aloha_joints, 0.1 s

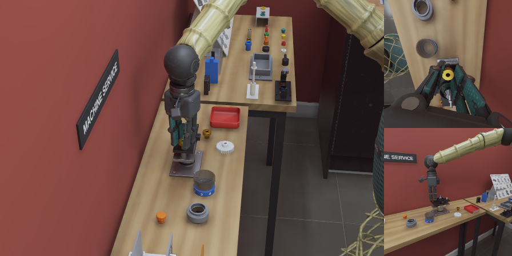R joints 129 17 54 98 -54 -69 -5, 722 25 133, 0 -3 -100, 91 -41 1, 24. Torso joints 498. Camera 585 1256 1002, 8 -83 -56, -100 -9 -1
[2.259, 0.298, 0.939, 1.708, -0.936, -1.201, -0.088, 0.21, 0.498]

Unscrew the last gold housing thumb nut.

[2.198, 0.334, 1.022, 1.702, -0.999, -1.252, -0.557, 0.17, 0.497]
